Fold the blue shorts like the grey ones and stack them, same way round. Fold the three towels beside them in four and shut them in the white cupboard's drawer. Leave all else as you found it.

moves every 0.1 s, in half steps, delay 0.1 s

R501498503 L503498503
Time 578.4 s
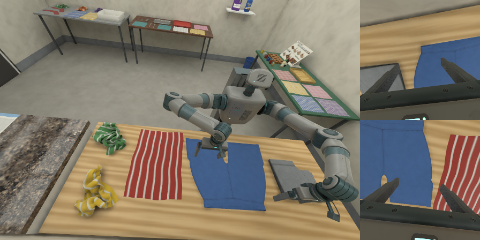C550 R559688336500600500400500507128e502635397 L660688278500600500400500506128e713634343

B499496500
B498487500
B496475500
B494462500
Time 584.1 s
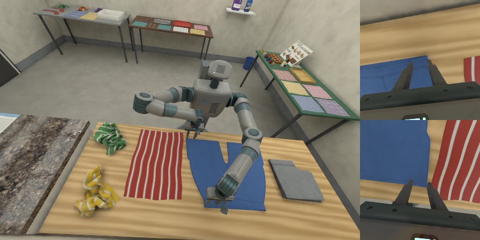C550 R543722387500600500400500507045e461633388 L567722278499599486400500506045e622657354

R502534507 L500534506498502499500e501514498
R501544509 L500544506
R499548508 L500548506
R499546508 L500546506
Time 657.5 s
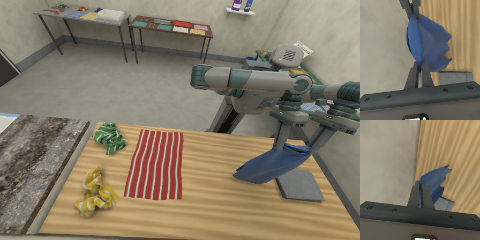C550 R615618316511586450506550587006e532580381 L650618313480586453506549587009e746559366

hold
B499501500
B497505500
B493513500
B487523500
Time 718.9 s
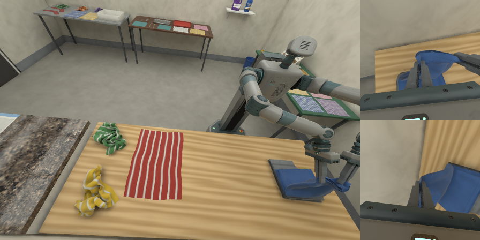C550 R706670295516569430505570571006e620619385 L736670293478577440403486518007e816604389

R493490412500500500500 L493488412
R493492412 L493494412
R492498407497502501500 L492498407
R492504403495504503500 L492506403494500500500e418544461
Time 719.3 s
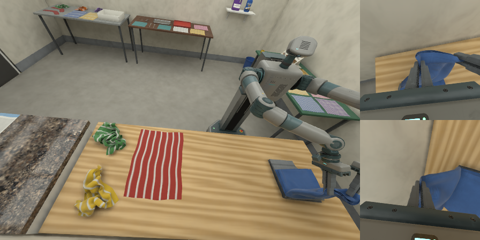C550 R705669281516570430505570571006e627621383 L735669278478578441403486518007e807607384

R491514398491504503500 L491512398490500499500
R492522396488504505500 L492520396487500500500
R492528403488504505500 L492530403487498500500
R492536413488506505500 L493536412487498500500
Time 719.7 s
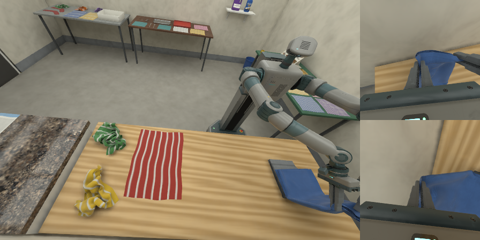C550 R704671264513568428505572569006e640625381 L734671262477575438403487519007e795614378

R494540435488506505500 L494542435487498500500
R495546458488506505500 L497546457487500500500
R495554482488504505500 L498554480487500500500
R495564496488502505500 L499562496487500500500e497546495
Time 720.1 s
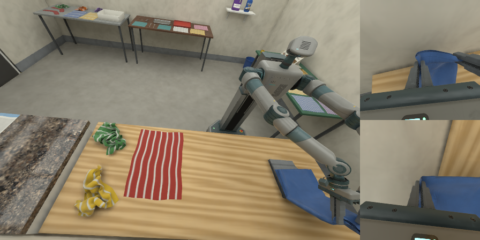C550 R703678253510564424505576565006e655631380 L733679251478572434403487519007e784624374

R496570505489500503500 L499570504489500501500e504540499
R497572510489500501500 L497572510489500501500
R500562513492500499500 L496562511491500501500
R500550513494500500500 L498550514
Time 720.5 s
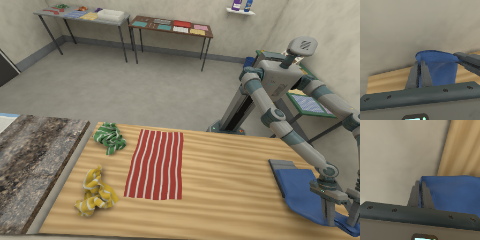C550 R703689253508560420504580560006e654638380 L733690250477568430403488520007e785629374

R501528511
L499512508
hold
hold
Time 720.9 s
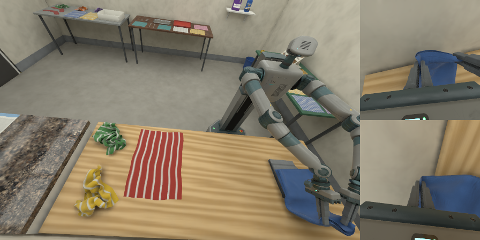C550 R703695253508558419504581559006e653642381 L733695251477566429403488520007e787632374

hold
R496498505
hold
R496498507 L500496506
hold
R496496507
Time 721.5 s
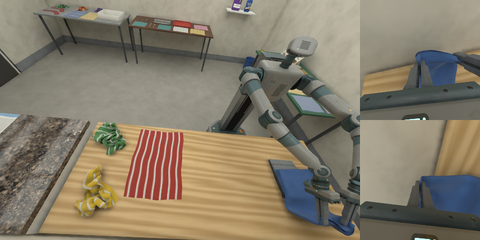C550 R703695254508558419504581559006e653642381 L733695251477566429403488520007e787632374

hold
hold
L498496506
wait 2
R499494516 L499492515
R501490528 L501488528
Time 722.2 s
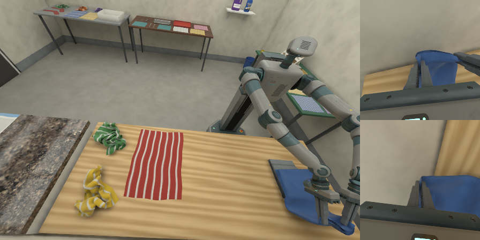C550 R703695254508558419504581559006e652642380 L733695252477566429403488520007e787632374

R502484545501498498500 L502482545
R504482558 L502480559502500501500
R502480566 L503482568e546462513
R502484570503498499500e447478502 L504482571503500499500
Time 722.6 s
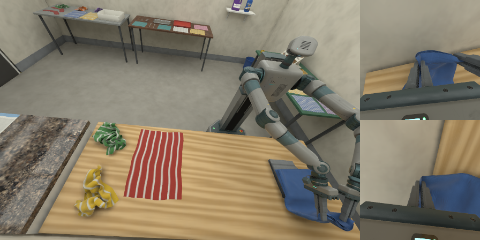C550 R703694259509559419504581559006e645640380 L734694256477566429403488520007e793628376

R502486570503498497500 L504488571503500499500
R502490570 L504490571
R503492568503498497500 L504492571504500499500
R503496568503498499500 L504494571
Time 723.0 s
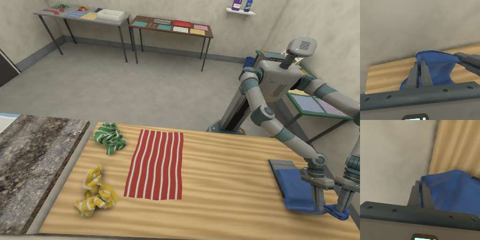C550 R704691269510559420505580560006e635636381 L734691267477567429403488520007e801622379

R505498569 L502496570
R502502570 L502502570e534492513
R502506570 L502506570e534498513
R502510570 L502510572e532502512
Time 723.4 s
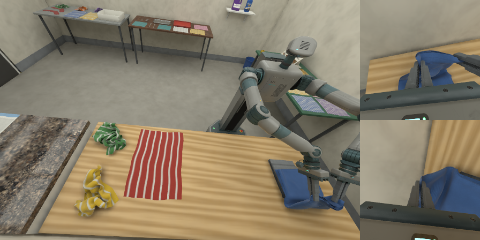C550 R705691280511560421504579561006e628635382 L735691277478568430403488519007e809619382

R503514568 L502514570e532508512
R503516568 L500516570e528510511
R501518568 L501518568e526512511
R501520568 L500520570e526518511
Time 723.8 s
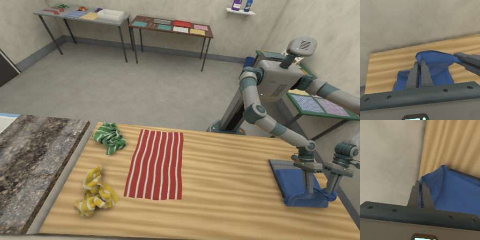C550 R705693289511560421504579561006e624635383 L736693287478568430403488519007e815619384

R502522566 L501522568e524518510
R502522564 L502522566e522520509
R502522564 L500522563e520520509
R501524561498500499500 L503524562497500501500e520526509
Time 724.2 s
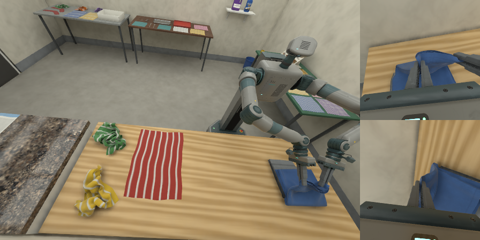C550 R706697301512560421505579561006e620637384 L736697298478568430403488520007e820622386

R501528561 L501526561
R502530559496500501500 L501530561
R502534559 L502532559498500499500
R502534558 L500534559498500499500
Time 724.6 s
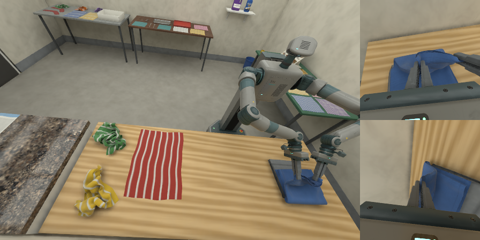C550 R706701309512560421505580560006e618641385 L737701306478567430403488519007e824626388

R502536553498500499500 L502534553496500499500
R502532547496500499500 L499532548e510532503
R500526538 L500526538e505522504
R501520530 L499520529e500516500
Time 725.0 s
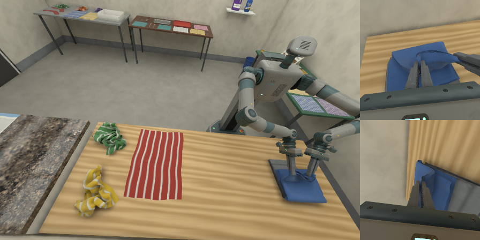C550 R707707318512558419504581559006e618646386 L737707316478566428403489520007e827631390

R498512518 L500512519e500510500
hold
hold
hold
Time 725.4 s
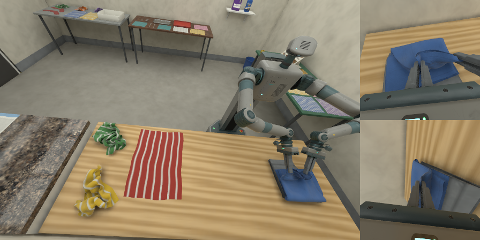C550 R707710321512557419505581558006e617649386 L737710319478566428403489520007e827633390

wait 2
R499498502
R500498500 L500498500
hold
R502498501
hold
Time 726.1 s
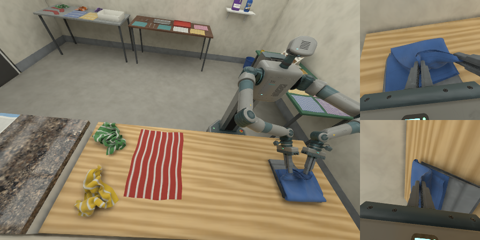C550 R707710321512558419505581558006e617649386 L737710319478566428403489520007e828633390

hold
hold
R498502508 L498504508497500501500
R498508514 L499508515
R498516525e502508501 L498518525
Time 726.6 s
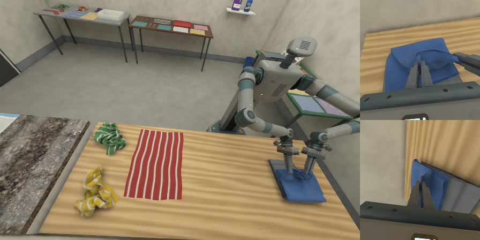C550 R707710321512557419505581558006e618649386 L737710319478566428403489520007e828633390

R498522531497500501500 L500522532
R499524535 L500526538498500499500
R500526540 L500526540
R500526540 L499526542
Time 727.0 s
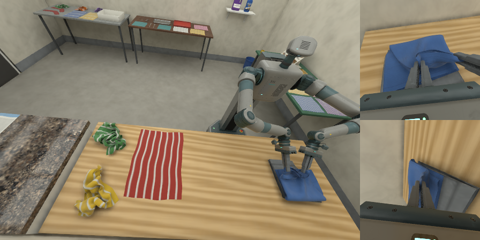C550 R707714325512557419504581558006e618651386 L737714323477565428403488520007e829637391

R499526542e511498497 L499526542497500501500e504526501
R499526542497500501500e525468487 L499526542
R499524542e538444481 L500526544
R498524544e547436479 L500524544498500499500
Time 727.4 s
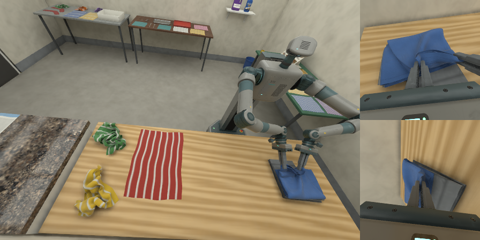C550 R707718332511557418504582557006e619652386 L737718329477564427403488520007e830641392

R498522544499502502500e550440481 L500524544
R497520541499502502500e554450484 L499520542498500499500
R496516537499502502500e546462488 L500516538
R496512530497502501500e537474491 L500514534
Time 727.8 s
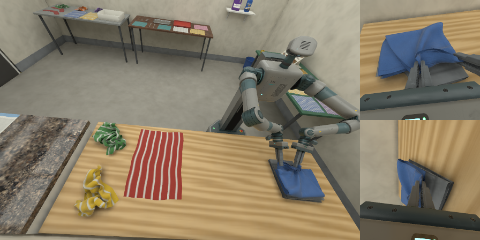C550 R707722338511556418504582556006e627642383 L738722336477563426403489520007e830645393

R496510524e527484494 L500510525
hold
L497504510500500500500
L498502506
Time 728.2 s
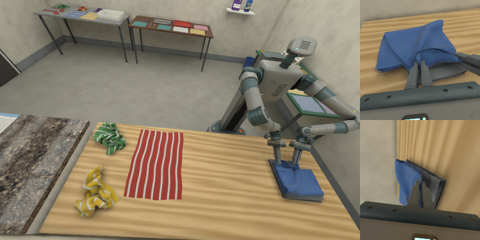C550 R707724342510555417504583556006e632639382 L738724340477563426403489520007e831648393

hold
hold
hold
R500492506500500500524 L507494504501500498523
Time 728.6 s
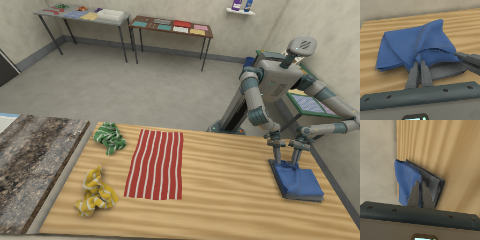C550 R707724342510555417504583556006e632639382 L738724340477563425403488520007e831648393

R499488515502500501530 L515488511503500499529
R498486533504500499500 L524484529504500499500
R497488556506500500500 L525484552509500499500
R499488575511500499500e503496497 L520488574511500499500e525488519
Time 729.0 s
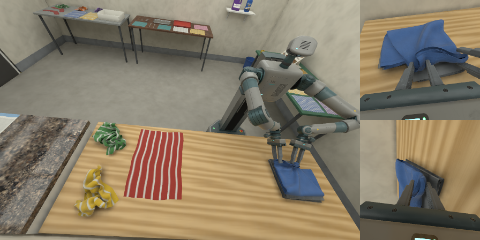C550 R707723345510556418504582557036e632638382 L740723342477564426403489520036e833647395

R500490584513500498500e503496499 L515490583513500498500e517484512
R500490571518500497500e500486500 L509490570518500497500e515478507
R498488552521500499500 L507486551522500497500e510466503
R495480528526502498500 L505480529526500498500e506446500
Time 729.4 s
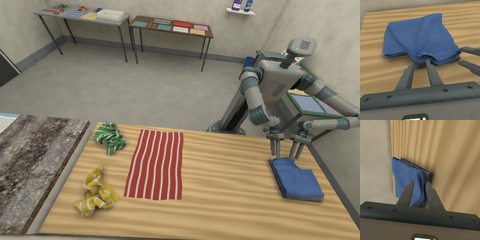C550 R707721357510562422504578563036e632637382 L743721354478569432403488519036e837645397

R491470514530500499500 L506470515530500497500e505428497
R489456507534500499500 L506458506534500499500
R486444504535500497500 L508444502537500497500
R486430504537500497500 L508430502537500497500
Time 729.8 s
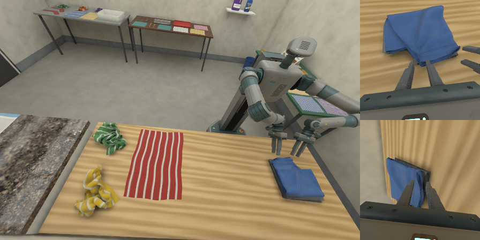C550 R706717359510574433505566575036e628629383 L744717356479580444402486517036e838636398

R484422503535500497500 L508422502537500497500
R484420503533500496500e453410529 L508420502532500498500e498408512
R486422504530500497500 L508422502530500499500
R488434505524500497500 L505432504523500499500
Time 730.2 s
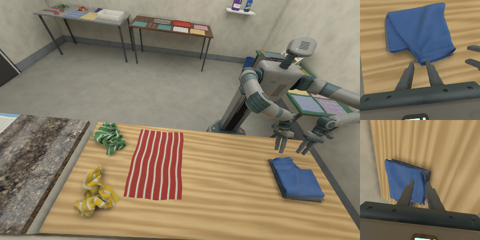C550 R703706359511585448506551586036e619615386 L746706356480589460402485514036e838621399

R491446503518500497500 L503446503519500500500
R494466504 L501466503
hold
L499492502503500499500
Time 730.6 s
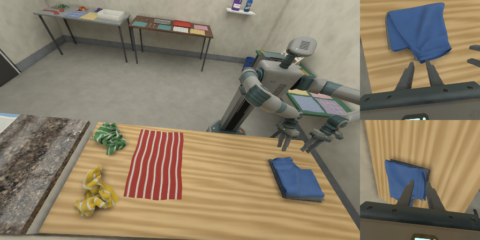C550 R702698359512589457507543590036e615606390 L747698356480593469402483513036e838613401

R497498501502500501500
L499498502
hold
R499498504
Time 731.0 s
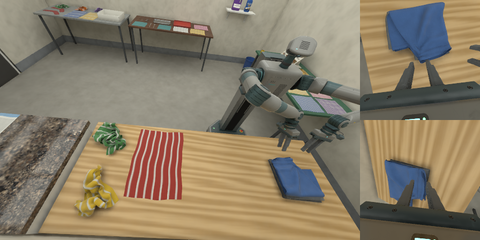C550 R702697359512590458506542591036e615606390 L747697356480593469402484513036e838612401

R500498500500500500495 L498498499500500500508
R500498487 L500498487499500497500
R500498468500500500492 L500498468499498496521
R500500441 L502500442498498493500
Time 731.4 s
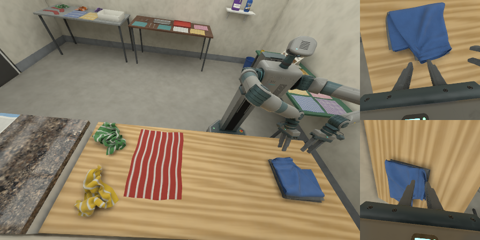C550 R702697358512590458506542591023e615606390 L747697355481593469402484513058e838612401

R501502420503500499493e508512494 L503502419499496491513e462496469
R499504407e513514492 L505504407497496491500e452494466
R500506403502500501494 L504506403497496489510
R500508403502500501500 L504508404497496489500
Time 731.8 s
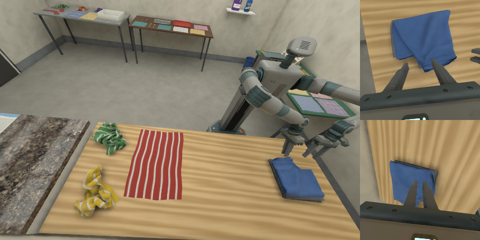C550 R703698346512590459506540591010e616607389 L748698342486594469401489511082e833611397

R501510406502500501500 L501510406497496489506
R501512408 L501512406495496488500
R501514408502500501496 L499514407495496488500
R501516408 L498516409495496488500e435512460
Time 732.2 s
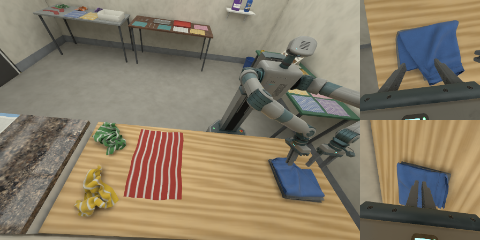C550 R703700330512591461506539592003e619611387 L748700327492594467401495509088e825612391

R500518410502502501495 L496518410497496491500e435514462
R501524408 L494524408
R500532403 L494530403
R501542401 L492542403
